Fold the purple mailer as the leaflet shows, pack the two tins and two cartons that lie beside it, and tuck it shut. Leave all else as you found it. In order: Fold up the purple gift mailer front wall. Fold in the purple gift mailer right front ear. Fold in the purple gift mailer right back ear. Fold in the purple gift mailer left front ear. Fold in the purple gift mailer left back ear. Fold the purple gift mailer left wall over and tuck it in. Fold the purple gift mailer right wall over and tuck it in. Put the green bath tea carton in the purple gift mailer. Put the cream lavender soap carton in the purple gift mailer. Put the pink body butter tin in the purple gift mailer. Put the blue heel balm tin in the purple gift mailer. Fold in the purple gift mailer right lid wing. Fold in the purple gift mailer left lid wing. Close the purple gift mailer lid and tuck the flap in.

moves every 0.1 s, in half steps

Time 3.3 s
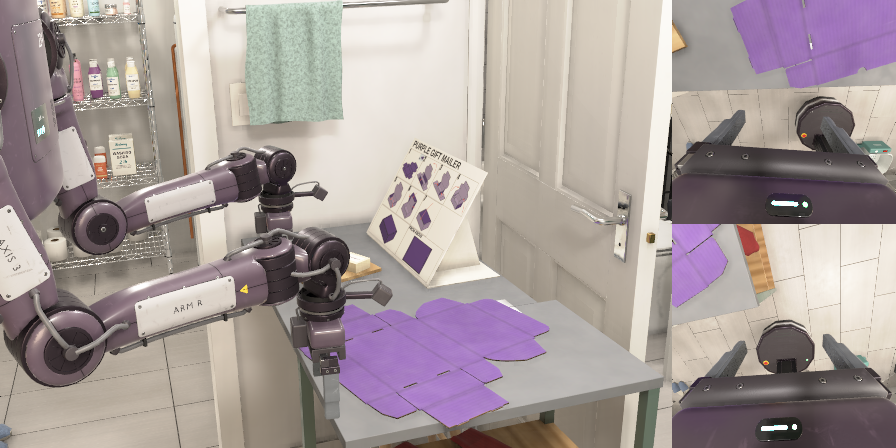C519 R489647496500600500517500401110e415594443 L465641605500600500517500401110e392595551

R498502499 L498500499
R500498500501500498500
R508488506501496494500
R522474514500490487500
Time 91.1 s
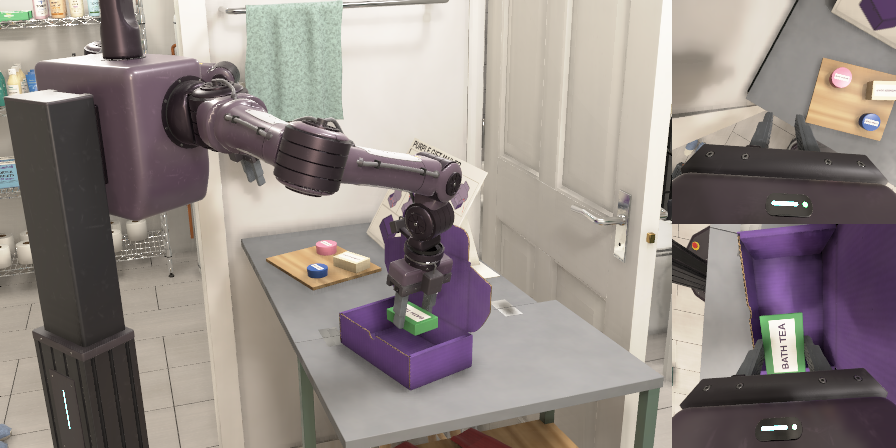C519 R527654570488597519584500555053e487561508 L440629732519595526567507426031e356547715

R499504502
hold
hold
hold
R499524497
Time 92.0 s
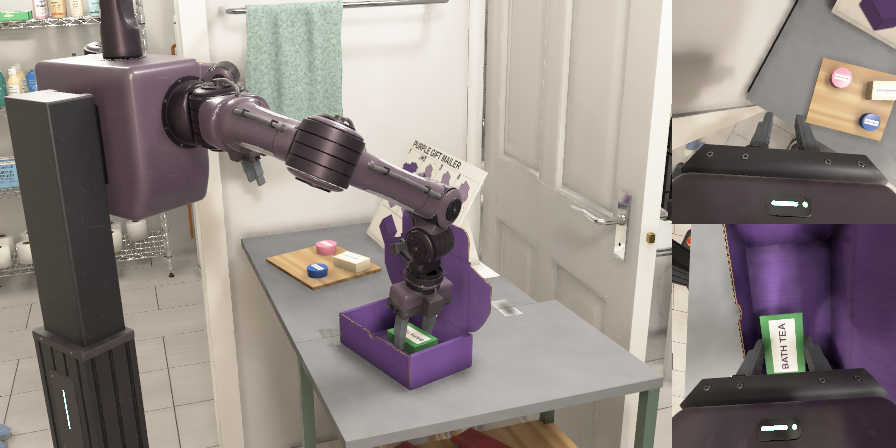C519 R527667570487597519584500555053e493560511 L440629732519595526567507426031e356547715

R499550497
R499538497e526492519
R498528499500502500510
R500516500500500500509
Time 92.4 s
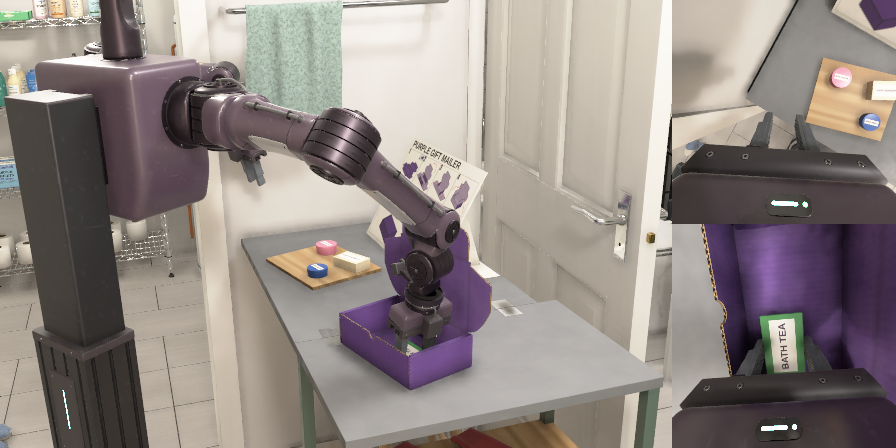C519 R527676570488597519584500554053e498559515 L440629732519595526567507426031e356547715

R500506500
hold
hold
hold
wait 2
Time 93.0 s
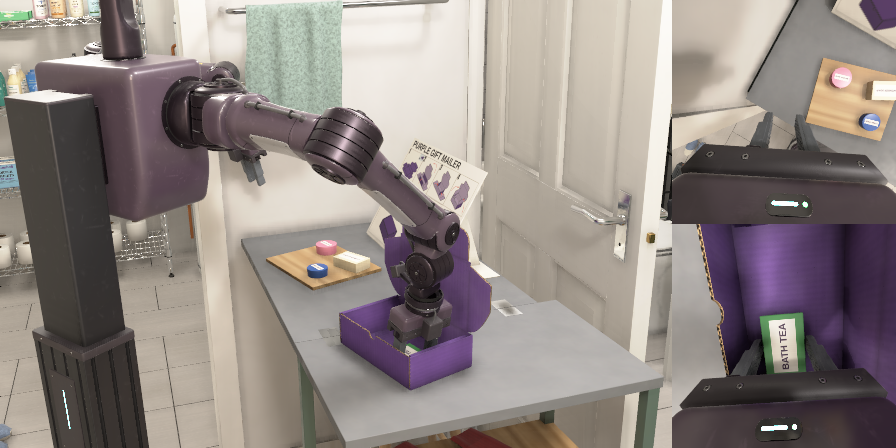C519 R527676570488597519584500555062e498559516 L440629732519595526567507426031e356547715

R501482498
R501462498
R498448499
R498440499
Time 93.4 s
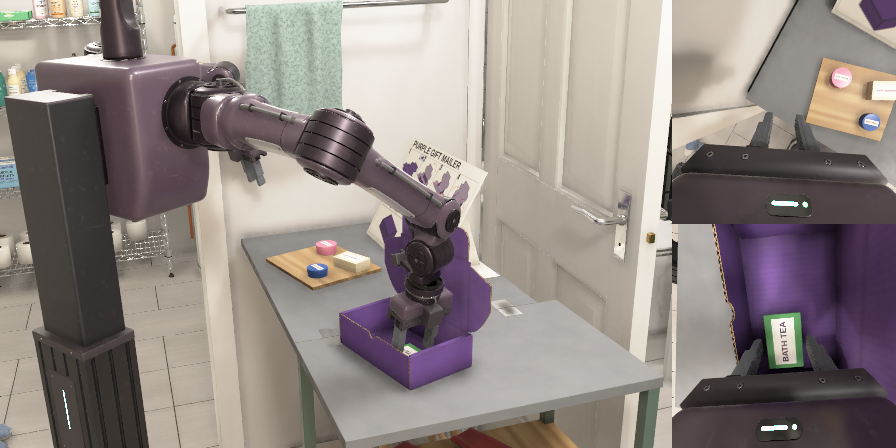C519 R527668570488597519584500555062e494558512 L440629732519595526567507426031e356547715

R500436500
R495436504e475502482
R477440526e484506487
R457444552500500500509e496504495
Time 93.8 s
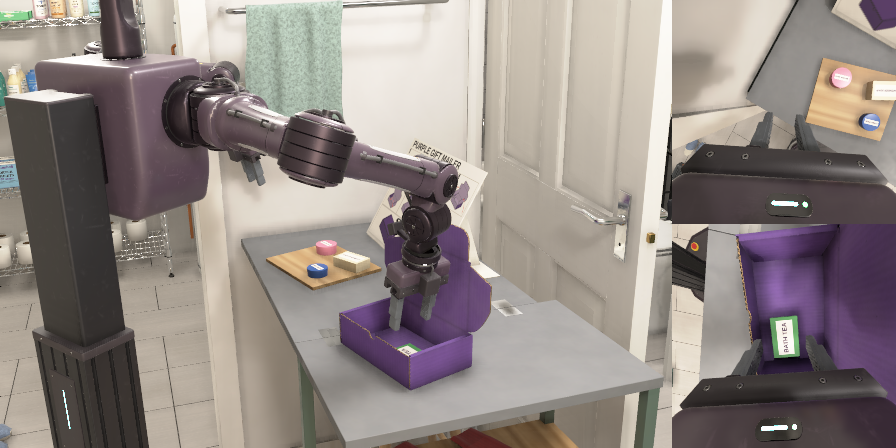C519 R525654573488597519584500554062e489558508 L440629732519595526567507426031e356547715

R442454567500498500500e505504503
R438462574500496500500e520502513
R438468578500496500500e534506525
R440470579500496500500
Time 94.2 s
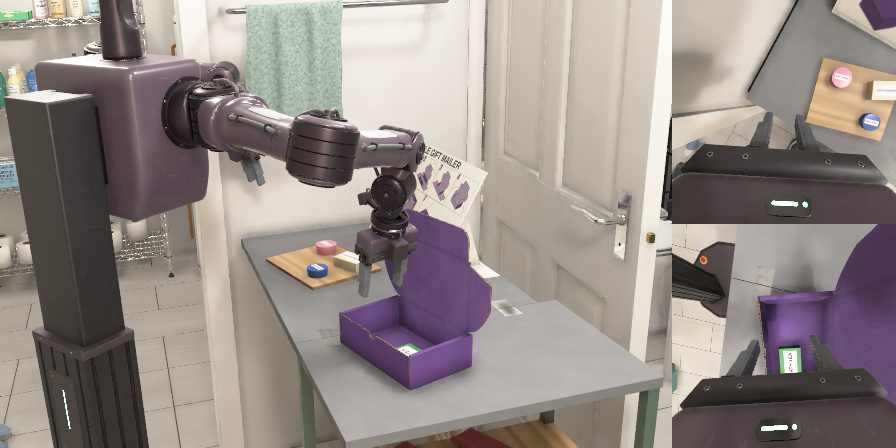C519 R512644589488598518583499556071e492559511 L440629732519595526567507426031e356547715

R442474583500494500500
R445478586500494500500
R450482589502494501500
R457486593502494501500
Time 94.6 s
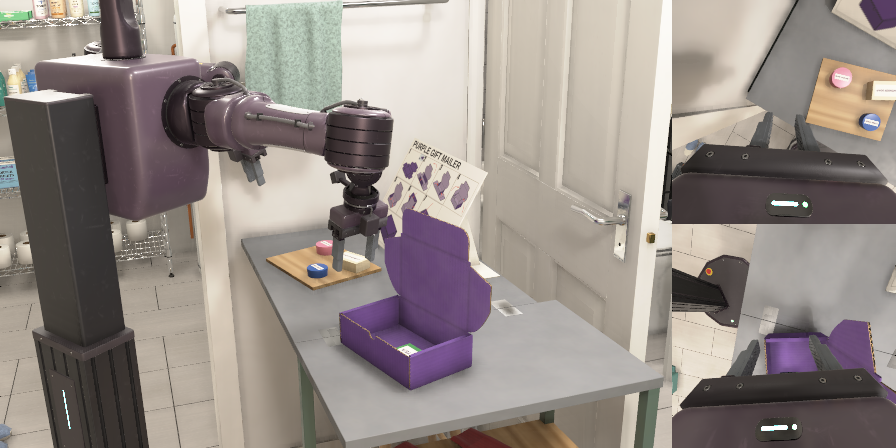C519 R500638608488598518580499560071e506557524 L440629732519595526567507426031e356547715

R468494599500494500500
R480500602500494500500
R491506602502494501500e546486613 Le500502500
R500510602502494501500
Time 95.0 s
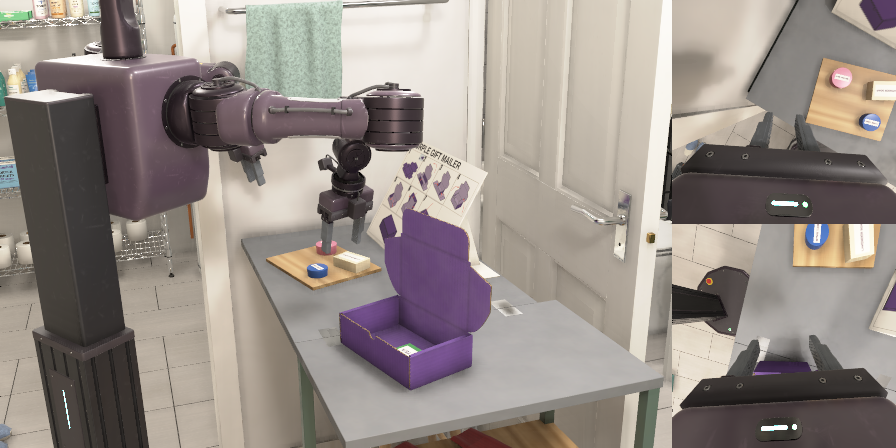C519 R495638631487598517577499563071e519555549 L440629732519595526567507426031e356547715

R506510603503494499500
R507510601500494500500
R510510600500496500500
R509510602502496501500e498498598
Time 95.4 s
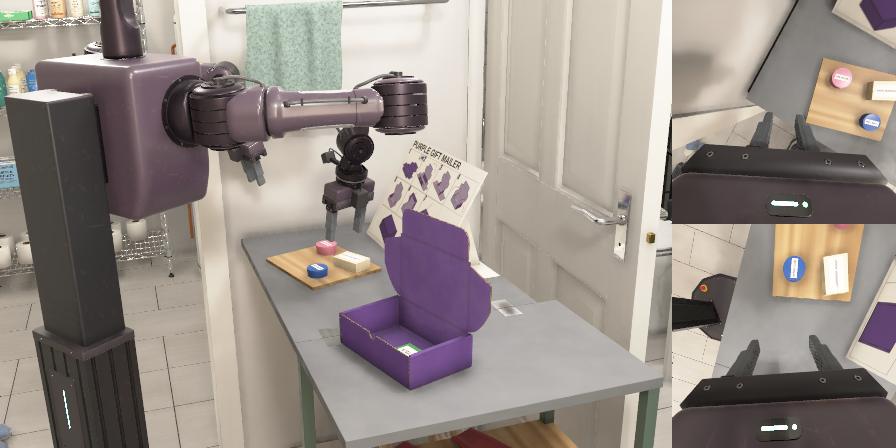C519 R497640654486598516575500566071e522555573 L440629732519595526567507426031e356547715

R510514600502496501500e489498598
R511520599503496499500
R512528597500496500500
R513536595500496500500
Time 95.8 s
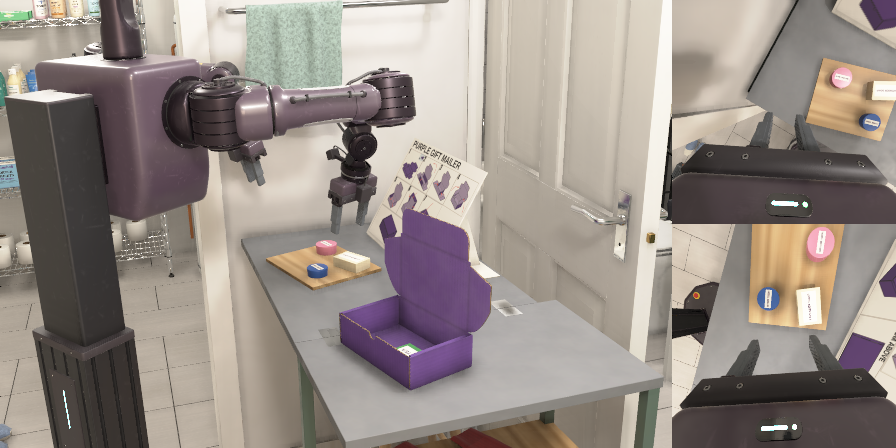C519 R499644677484598516572501569071e518556596 L440629732519595526567507426031e356548715

R510548587
R511556574503498499500
R508558549
R505554525
